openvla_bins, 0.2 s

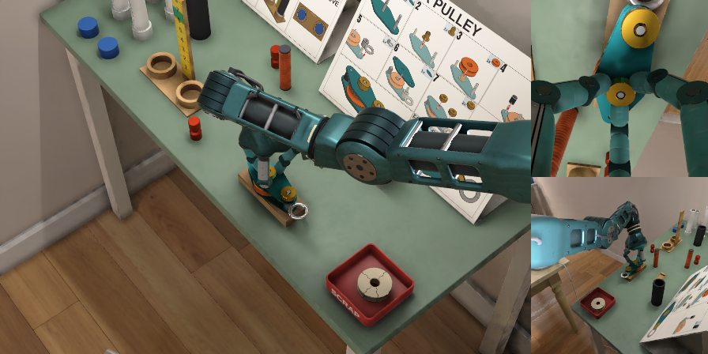R 6 -11 1578, 3 60 80, -93 31 -19, 21, tips 0 -18 151, 17 10 152, -17 10 152. Base. Camera 1316, -3 -60 -80

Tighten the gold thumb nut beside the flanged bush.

128 128 128 128 120 117 13 128 123 130 136 132 132 120 132 132 128 128 128
